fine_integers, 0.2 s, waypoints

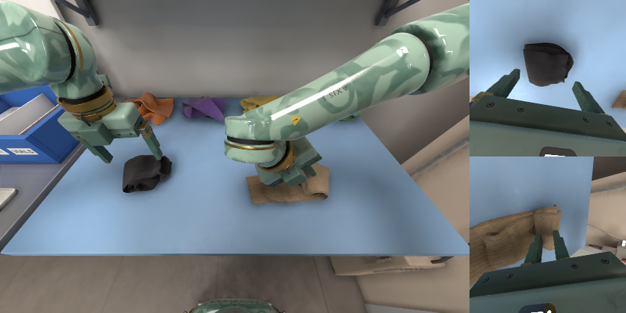R 444 -164 856, 15 -68 -72, 15 -70 69, 22. L 475 237 890, 0 -1 -100, 8 -100 1, 105. Base. Head 0 50. Camera 241 0 1166, 64 0 -77, 0 -100 0
44382,-16411,85642,23640,2592,1105,2193,47549,23659,89000,31300,1199,-2,10533,0,0,0,-6,8727

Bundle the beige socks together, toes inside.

44251,-15941,86731,24169,2638,1074,2595,47543,23636,89006,31300,1198,0,10533,8,9,1,-6,8719
